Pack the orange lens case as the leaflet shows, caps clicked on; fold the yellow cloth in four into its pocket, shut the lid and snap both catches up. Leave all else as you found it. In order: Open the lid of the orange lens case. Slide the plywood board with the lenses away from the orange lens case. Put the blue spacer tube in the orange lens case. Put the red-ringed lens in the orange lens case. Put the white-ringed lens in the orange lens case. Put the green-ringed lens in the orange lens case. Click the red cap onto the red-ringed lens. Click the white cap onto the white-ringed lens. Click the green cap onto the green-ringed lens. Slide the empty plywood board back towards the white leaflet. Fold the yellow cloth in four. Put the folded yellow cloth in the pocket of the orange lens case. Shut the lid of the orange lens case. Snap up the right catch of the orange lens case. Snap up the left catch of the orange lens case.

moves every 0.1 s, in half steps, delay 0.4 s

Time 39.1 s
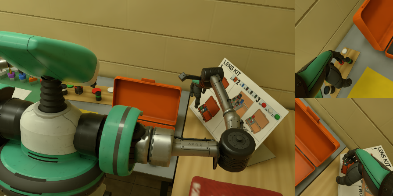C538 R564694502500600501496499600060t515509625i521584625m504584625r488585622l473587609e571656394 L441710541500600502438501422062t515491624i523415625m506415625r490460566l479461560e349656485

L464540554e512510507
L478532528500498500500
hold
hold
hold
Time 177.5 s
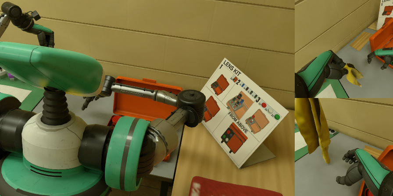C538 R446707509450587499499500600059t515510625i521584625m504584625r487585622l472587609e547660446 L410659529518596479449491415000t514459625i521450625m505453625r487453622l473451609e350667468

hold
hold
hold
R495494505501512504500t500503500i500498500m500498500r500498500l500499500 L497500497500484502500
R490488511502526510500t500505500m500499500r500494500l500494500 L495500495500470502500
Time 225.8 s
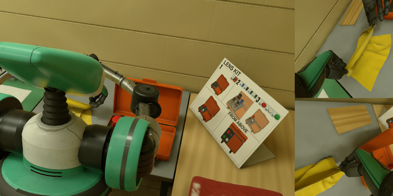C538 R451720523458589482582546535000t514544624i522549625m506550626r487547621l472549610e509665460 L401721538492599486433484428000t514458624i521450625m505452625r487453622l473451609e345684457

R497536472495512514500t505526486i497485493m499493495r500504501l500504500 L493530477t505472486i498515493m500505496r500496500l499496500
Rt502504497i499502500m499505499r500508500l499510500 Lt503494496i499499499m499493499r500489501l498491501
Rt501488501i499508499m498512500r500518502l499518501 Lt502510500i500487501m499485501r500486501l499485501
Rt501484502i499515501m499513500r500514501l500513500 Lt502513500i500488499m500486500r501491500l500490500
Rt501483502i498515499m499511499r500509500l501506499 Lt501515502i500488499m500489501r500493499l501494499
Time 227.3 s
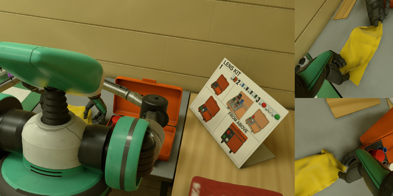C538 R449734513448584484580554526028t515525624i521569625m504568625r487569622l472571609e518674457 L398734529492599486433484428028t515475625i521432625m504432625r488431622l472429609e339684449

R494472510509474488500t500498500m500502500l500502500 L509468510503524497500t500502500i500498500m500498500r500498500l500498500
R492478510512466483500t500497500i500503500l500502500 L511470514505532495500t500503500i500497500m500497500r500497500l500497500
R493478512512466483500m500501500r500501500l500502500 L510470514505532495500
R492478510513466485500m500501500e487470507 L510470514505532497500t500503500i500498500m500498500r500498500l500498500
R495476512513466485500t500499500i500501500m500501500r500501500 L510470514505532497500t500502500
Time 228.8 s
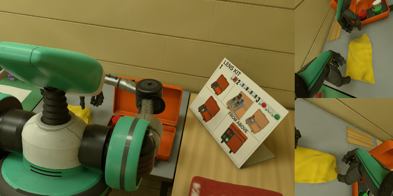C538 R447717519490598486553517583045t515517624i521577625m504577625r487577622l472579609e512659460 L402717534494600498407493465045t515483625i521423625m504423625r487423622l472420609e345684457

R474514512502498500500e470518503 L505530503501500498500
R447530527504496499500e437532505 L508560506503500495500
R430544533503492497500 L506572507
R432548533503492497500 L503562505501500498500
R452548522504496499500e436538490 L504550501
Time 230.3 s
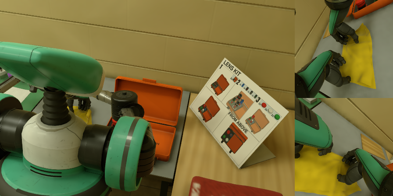C538 R432735527496599491544510589045t515517624i521577625m504577625r487577622l472579609e492672458 L404736536496600499406496465045t515483625i521423625m504423625r487423622l472420609e347689455

hold
Rr499500500 L500504500m500499501
L500504500
Li500499501
hold
Lm499499501
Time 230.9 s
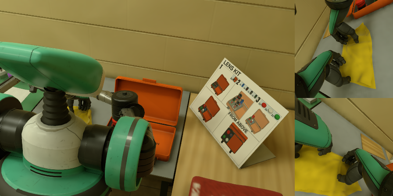C538 R432735526495599491544510589045t515517624i521577625m504577625r488578621l472579609e492672458 L404736536497600499406497465045t515484625i521423625m505423625r487423622l472420609e347690455

hold
L500506500
hold
Li501498500m500498500
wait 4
R500502500 Li500498500
R506502499
R514504497
R521504495
R525504494
R529502493r501501500
R529502493r500501500
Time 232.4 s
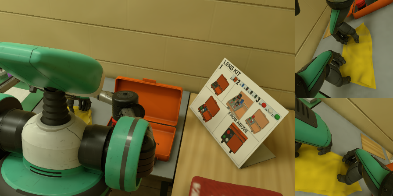C538 R432735526496599491544510589045t515517624i521577625m504577625r487577622l472579609e492672458 L404736536497600499406497465046t515484625i521423625m504423625r487423622l472420609e347690455

R529504493
R529504493i500501500m500501501
R529504493i500502500m500501500
R529502493i500502500
R529502493
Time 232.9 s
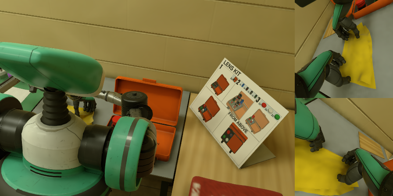C538 R439736524495600491544510589044t515517624i521576625m504576625r488577621l472579609e500673459 L404736536497600499406497465046t515484625i521422625m504422625r487423622l472420609e347690455

R529502493 Li499500500m500499501
R529502493
R527502494i500501500
R527504494 Lm500499501
R523502494
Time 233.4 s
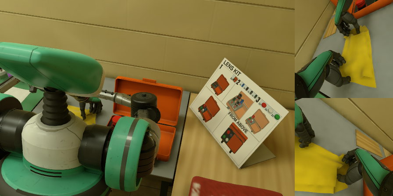C538 R447736522495600491544510589045t515517624i521577625m504577625r487578622l472579609e510673459 L404736536497600499406497465046t515484625i521422625m504423625r487423622l472420609e347690455

R516502496 Li500501500
hold
R502502500i499501501
hold
R500500500500500500500
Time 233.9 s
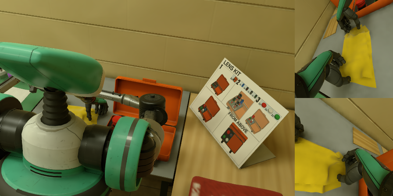C538 R453736521495600491544510589045t515517624i522577625m504577625r487578622l472579609e516673458 L404736536497600500406497465046t515484625i521422625m504423625r487423622l472420609e347690455

R499492494501500498500
R497480486507498496500i499501500 Li501501500
R493480481515496492500 Lm500498500
R491490478522494489500i500500499
R489498478526492488500
R489502478526492488500 Li500501500
R492510483519494492500
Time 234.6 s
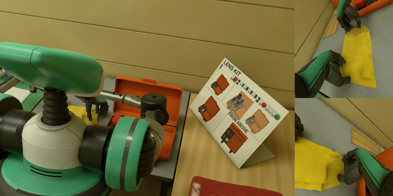C538 R453734519497600495543506590045t515517624i520578626m504577625r487578622l472579609e518672458 L404736536497600500406497465045t515484625i521423625m504424625r487423622l472420609e347690455

R496518491509498496500
R499516496
R500508498
R500502500500500500500
R500502500
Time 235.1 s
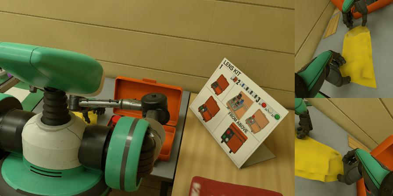C538 R451734515506599514538485591045t515517624i521578625m504577625r487578622l472579609e518673457 L404736536497600499406497465046t515484625i521423625m504423625r487423622l472420609e347690455

Rt500499500 Li499501500
Lm500498501
R500504500
Rt501498500
hold
R501504496 L498504500498502500500m500499501
R502504489 L499504504498504500500
R503504485t500497500 L499504506498506500500
R502504483 L497504507500506502500i501501501
R502506483t498495501 L497504507500506502500m499498501
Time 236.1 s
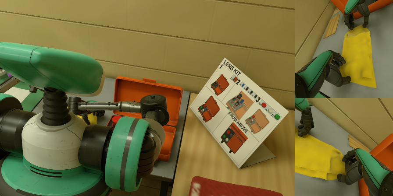C538 R451736514506599515538483591045t515518624i521578625m504577625r487578622l472579609e518674457 L404736536497600499406497465046t515484625i521423625m504423625r487423622l472420609e347690455

R502506483t498494501 L497504507500506502500
R501506487t497492501
Li499500499
Rt496489501 L499504502m500498500
Rt496488501 Li499499499
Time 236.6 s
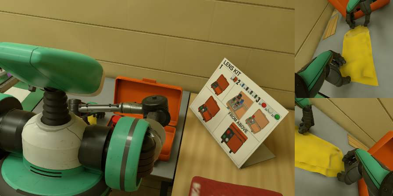C538 R452736511506599516538483591042t517520624i521578625m504577625r487578622l472579609e519674457 L404736537497600499405497470045t515484625i522424626m504423626r487423622l472420609e348690457

Rt495487501 L499504502498500500500
hold
Rt495487500 Lm499498501
Rt495487500
Rt495486500
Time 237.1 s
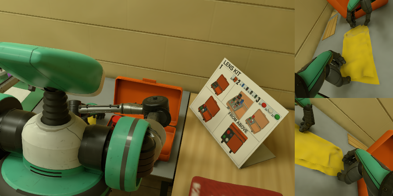C538 R452736510506599516538483591041t517521624i521578625m504577625r487578622l472579609e520675457 L404736538497600500404497471045t515484625i521424625m504423625r487423622l472420609e349690457

Rt495487500
Rt495487500
L499504506
L500504508
R501502498t496487500 L498504511
R501490498 L498502511
R500472498t497490500 L497496507i500499501
R494462499500492498500t501501500 L499482502m499497501
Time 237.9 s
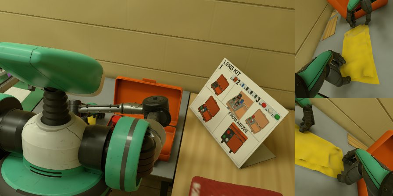C538 R452736510506599516538483591045t515517624i521578625m504577625r487578622l472579609e520675457 L404736538497600499404497471045t515484625i521423625m504423625r487423622l472420609e349690458

R484470500497478497500t503509500 L500462502
R475480500495466497500t504511500e509476502 L504454501502506500500i500501500m500501500
R471484499493462497500e509476502 L513462501501520496500
R473486498493462497500e509480502 L520474499501530494500
R471486499493462497500e508484500 L523480501498532492500
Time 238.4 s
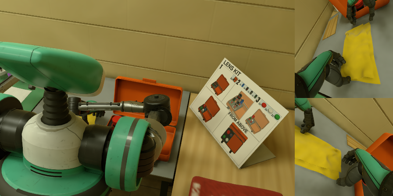C538 R451731509507599515536484592057t511505624i521578625m504577625r487578622l472579609e521673457 L404735539497600499404497471047t515484625i521422626m503421626r487423622l472420609e350690459

R473486498493462497500e508484500 L525484500498532492500
R471484499493462497500 L531488499500534492500
R472488496493462497500 L534502498501534494500
R471488499493462497500 L539512499499530494500
R471492501493462497500 L540524497499528494500
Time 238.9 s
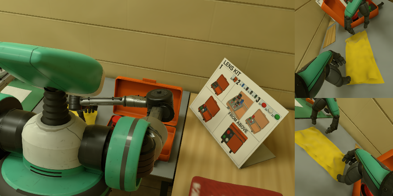C538 R444727509506599512504488599046t515516624i521578625m504577625r487578622l472579609e523667457 L407726540500600500401500489046t515484625i521423626m503422626r487423622l472420609e354688463

R472494503493462497500 L538526497499528494500
R474498502495462497500e495488503 L530520497499522496500
R471502501499460496500 L516510498
R472504503501462496500 L504502499
R472506503501462496500 L500498500502500500500
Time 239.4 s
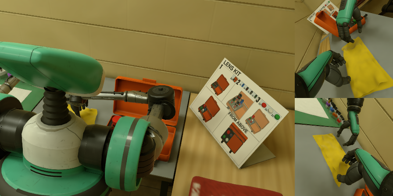C538 R436724508506600507467495594046t515516624i521578625m504577625r487578622l472579609e523664458 L418728539507600498402507520046t515484625i521423626m503422626r487423622l472420609e367688471

R474510504499462496500
R475512506499462496500
R475514506501462496500
R473514506501462496500
R472514504501460496500
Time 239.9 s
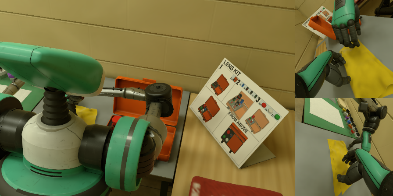C538 R429725509507599508436498577046t515516624i521578625m504577625r487578622l472579609e520663459 L421730539508600497404509527046t515484625i521423626m503422626r487423622l472420609e369689472

R473512506501460496500e472504504
R473512506501462496500
R473512506501462496500
R478510503501468498500
Re487520499
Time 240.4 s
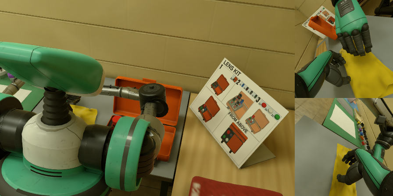C538 R422728511508599511413502550046t515516624i521578625m504577625r487578622l472579609e514664460 L421730539508600497404508527046t515484625i521423626m503422626r487423622l472420609e369689472

R498500500
R502500500500500500500
hold
hold
R499510502 L500510500
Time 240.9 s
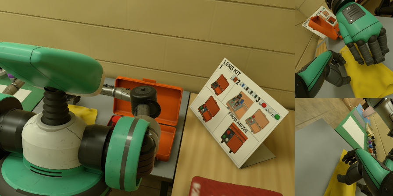C538 R416731512508599514404504528046t515516624i521578625m504577625r487578622l472579609e509668460 L421730539508600497404509527046t515484625i521423626m503422626r487423622l472420609e369689472

R497520505e493522496 L500520500
R495526505e490530494 L500526500
R495522503e492526494 L498524500
R498514500 L500516500
hold
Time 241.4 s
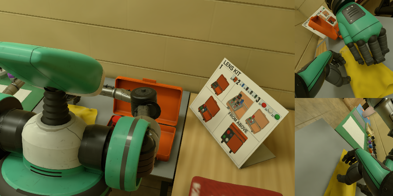C538 R417732512508599514404504527046t515516624i521578625m504577625r487578622l472579609e508670459 L421731539508600497404509527046t515484625i521423626m503422626r487423622l472420609e369689472

L500500498
hold
hold
L500500500
R500502500
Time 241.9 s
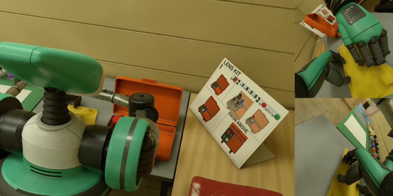C538 R416736513508599514404504528046t515516624i521578625m504577625r487578622l472579609e507674459 L421735539508600497404509527046t515484625i521423626m503422626r487423622l472420609e370690472

L500502500
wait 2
R500502500i501500501
hold
R500504502i501500501
R500504500
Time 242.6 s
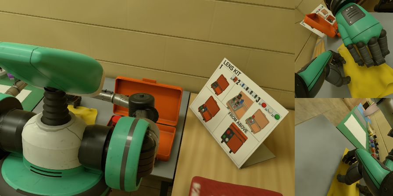C538 R416736513508599514404504528046t515516624i521577626m504577625r487578622l472579609e507674459 L421735539508600498404508527046t515483624i521423626m503422626r487423622l472420609e370690472

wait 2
L506502499
L518502496
Ri501501500 L525502492m501501499
L529502491
L531502491t501497500
Ri500502499 L531500491t501496499
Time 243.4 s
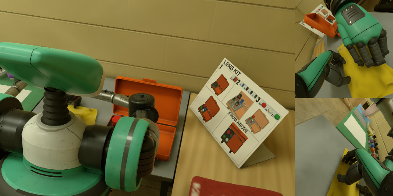C538 R416736513508599514404503528045t515516624i521576626m504577625r487578622l472579609e507674459 L421735539508600498404508527047t515485625i521423626m503422626r487423622l472420609e370690472

R506504499 L525500494t501495499
R518504496i500502500 L514500497t501495499
R525502494 L506500499
R531502493t500501500i500500501r500499500 Lt500498500
R533504492t500507499i500495500m500499500r500496500l500497500 L504502499
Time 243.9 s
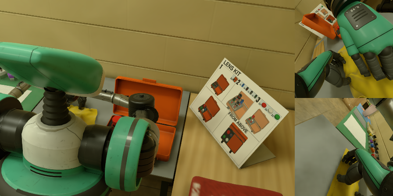C538 R416736513508599514404503528045t515516624i521576625m504577625r487578622l472579609e507674459 L428735537508600498404508527047t515486624i521423626m504423625r487423622l472420609e372692472

R533504492t501514498i500491500m500497500 L510502498
R533504492t501520496i500486498m500495499 L516502496
R533504492t500494501i500496500m500501501r500503500l500503500 L518502496t499499501
R529504493m500502501 L516502496t499500501
hold
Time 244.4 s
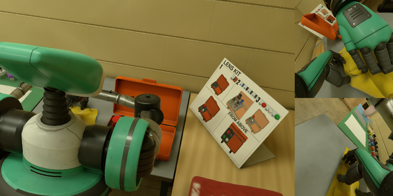C538 R422736512507599514404503528044t515520624i521582626m504577625r487576622l472578609e514674458 L430736537508600498404508527044t516482624i521423626m504423625r487423622l472420609e372692472

Ri500499500m500501500
Lt500497500
Lt500496500
R504504499i500497500
R505506497501510504500 L504504499502500508500
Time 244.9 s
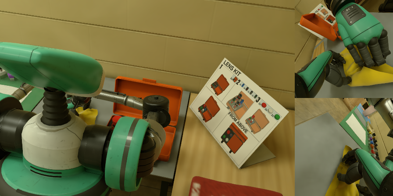C538 R428736510507599515404503527044t515518625i521579626m504577626r487578622l472579609e519674457 L433735536508600498404508527047t515485625i521423626m504423625r487423622l472420609e373692472

R505506495503522512500i501496500 L503502497507502519500t499496499
R505506495502520510500 L504502499507502519500
Ri501496500 L502500500502500510500
R500504498500502500500 Lt500501500
Rt501501500i500496500m500498500r500498500l501498500 Lt500499500i500503499m500501500r500502500l500501500
Rt501507500i499494500m500492500r500493500l501493500 Lt500496500i500506499m500507500r500508500l500507500
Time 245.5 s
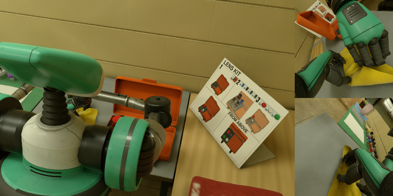C538 R428737510504599515406499534046t515517625i521579626m504578626r487578622l472580609e522675456 L433736536501600500404501528045t515483625i521423626m504423625r487423622l472420609e373692472

Rt501511500i499494500m500488500r500488500l500489500 Li500506500m500510500r500507500l500511500
Rt501507500i500493500m500494500r500495500l500494500 Lt500496500m500504500r500505500l500505500
Rt501506499i500493499m500494499r500495500l500495500 Lt500497500i500504500m500505500r500504500l501504500
Rt501504499i500497499m500498499r500497500l500497500 Lt500497500i500505500
Rt501514497i500492498m500495499r500493500l500494500 Lt500497500
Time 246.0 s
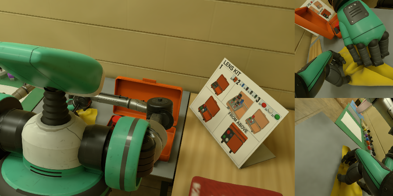C538 R428737509503599515408497538038t514520625i521574626m504573626r487574622l473575609e523676456 L433736536497600501404497527037t515479624i521427625m504427625r487427622l472425609e374691472

Rt503527491i500485495m500493497 Li500501500r500503500l500503500
Rt505539483i499480493m501489496 Lt501482495i500509497m500505498r500506500l500506500
Rt503527488i499485495m501491497r500497500l500497500 Lt503469489i500516495m500509497
Rt501510496i500493498m500494499r500497500l500497500 Lt502473490r500504500l500504500
Rt501500501i500495500m500498501r500496500l500496500 Lt501490496i500506498m500504499r500503500l500503500
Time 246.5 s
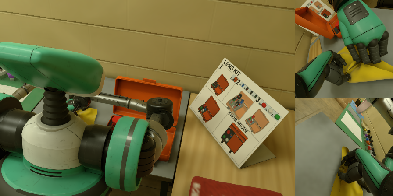C538 R428737509503599515408497538026t515526624i521567625m504566625r487565622l472567609e523676456 L433736536497600501404497527027t515475624i521433625m504434625r487432622l473431609e374691472

Rt500494503i500497500m500499501r500496500l500496500 Lt500498500i499504499m500502500r500504500l500504500
Rt499489505i500500501m500500501r500496500l500496500 Lt499502501i499503500m500501501
Ri500500501m500499501r500497500l500497500 Lt499504502i500501500r500503500l500503500
Rl500498500 Lt499506503i500501501r500502500
Rr500498500l500498500 Lt499506503i500499501m500500501r500502500l500502500
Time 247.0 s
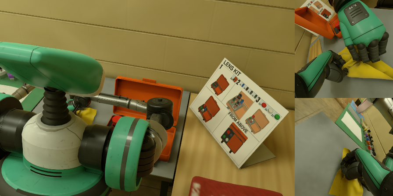C538 R428737509503599515408497538000t516546619i521559624m504559624r487559622l472561609e523676456 L433736536497600501404497527000t517456619i521441623m504440623r487439622l473438609e374691472

Rt501500500i500499500m500499500r500498500 Lt499505502
Ri500500501l500498500 Lm500501501r500502500l500502500
Rt500499500 Lr500502500
Ri500501500r500499500 Lt500502500
Rt500499501 Ll500501500
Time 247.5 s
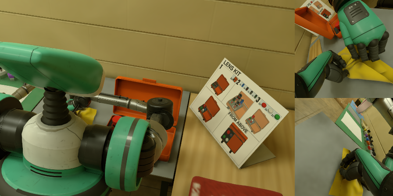C538 R428737509503599515408497538006t515536623i521558625m504558625r487555622l472557609e523676456 L433736536497600501404497527007t516463623i521441625m504441625r487444622l472442609e374691472

Rt500499501 Lt500501501
Lt500501501
hold
R501494504492494500500t500497501i500503501m500502501r500503500l500503500 L499498496t500501500i500499501m500499500r500498500l500498500
R502484508485486499500i500502501r500505500l500505500 L499498494t500498500i500500501m499500500r500495500l500495500
R502482518484484500500t500492500i500508500m500509500r501508499l500512500 L499498494t500496499m500501500r500499500l500499500
R504490526485486499500t500489500i500510500m500512500r501511499l500511500 Lt501486496i500506498m500504499r500502500l500502500
R503500520490490500500i500509500l500509500 Lt503474490i500513495m501508497r500504500l500504500
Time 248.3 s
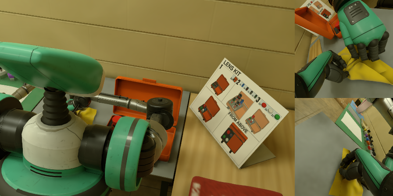C538 R428737509503599515407497538006t515536624i521558625m504557625r487553622l472555609e522675456 L433736536497600501404497527010t515467624i521441625m504442625r487446622l472444609e373691472

R502508508r500509500l501507500 Lt505466482i499519491m501511495
R502508500 Lt504468482r500502500
Rl500503500 Lm500511495l500501500
Lt505469482i500519491m500511495
Lt505469482i501520491m500512495r500501500l500501500
